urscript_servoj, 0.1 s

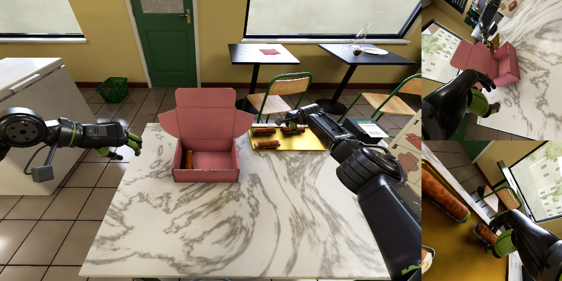R joints 71 25 -67 29 49 -38 4, 744 -384 23, 14 -28 -95, 99 5 13, 31, tips 15 22 125, 24 69 125, 6 68 125, -10 40 66, -21 39 59. L joints 58 80 -52 120 100 -51 -36, 435 252 176, 31 -5 -95, -38 91 -17, 34, tips 15 -22 125, 24 -71 126, 6 -71 125, -10 -40 66, -22 -39 60. Torso joints 375. Base. Camera 105 2 548, 72 1 -69, 1 -100 0
servoj([1.2463, 0.4413, -1.1679, 0.4986, 0.8578, -0.6586, 0.0776]) # right
rq_move(172) # right
set_thumb([0.015, 0.022, 0.125]) # right
set_index([0.024, 0.069, 0.125]) # right
set_middle([0.006, 0.068, 0.125]) # right
set_ring([-0.010, 0.040, 0.066]) # right
set_little([-0.021, 0.039, 0.059]) # right
servoj([1.0203, 1.3883, -0.9096, 2.1012, 1.7516, -0.8859, -0.6229]) # left
rq_move(165) # left
set_thumb([0.015, -0.022, 0.125]) # left
set_index([0.024, -0.071, 0.126]) # left
set_middle([0.006, -0.071, 0.125]) # left
set_ring([-0.010, -0.040, 0.066]) # left
set_little([-0.022, -0.039, 0.060]) # left
set_torso([0.375])
set_base([0.000, 0.000, 0.0000])

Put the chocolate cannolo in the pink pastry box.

servoj([1.2461, 0.4410, -1.1685, 0.4981, 0.8575, -0.6574, 0.0783]) # right
rq_move(218) # right
set_thumb([0.016, 0.034, 0.122]) # right
set_index([0.023, 0.064, 0.124]) # right
set_middle([0.006, 0.063, 0.123]) # right
set_ring([-0.010, 0.040, 0.064]) # right
set_little([-0.021, 0.039, 0.057]) # right
set_little([-0.021, -0.039, 0.060]) # left
